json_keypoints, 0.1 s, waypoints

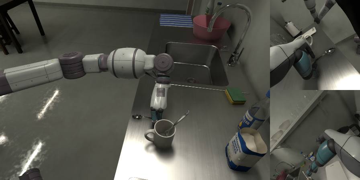R 449 -518 369, 88 40 -24, 42 -91 3, 119, tips 21 -14 152, 30 130 154, 6 130 155. L 776 -206 2, -9 -10 -99, 64 76 -14, 12, tips 24 -35 133, 26 -81 136, 8 -55 93. Camera 427 -552 637, 41 60 -68, 82 -57 0
{"right": {"points": [342.7, -566.0, 397.0, 419.5, -454.7, 366.6, 478.0, -580.7, 370.4], "thumb": [21.3, -13.5, 151.9], "index": [30.0, 129.6, 153.6], "middle": [5.7, 130.2, 154.5]}, "left": {"points": [786.7, -194.4, 120.6, 785.7, -194.4, -0.5, 765.3, -218.5, 3.9], "thumb": [24.1, -35.5, 133.2], "index": [26.0, -80.9, 135.8], "middle": [8.4, -54.6, 92.5]}}

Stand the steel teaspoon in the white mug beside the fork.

{"right": {"points": [342.9, -566.0, 397.0, 419.7, -454.7, 366.6, 478.2, -580.7, 370.4]}, "left": {"points": [786.9, -194.4, 120.4, 784.6, -196.0, -0.4, 766.6, -217.2, 3.5], "thumb": [24.1, -39.5, 133.2], "index": [26.0, -75.9, 135.8], "middle": [8.4, -54.6, 92.7]}}
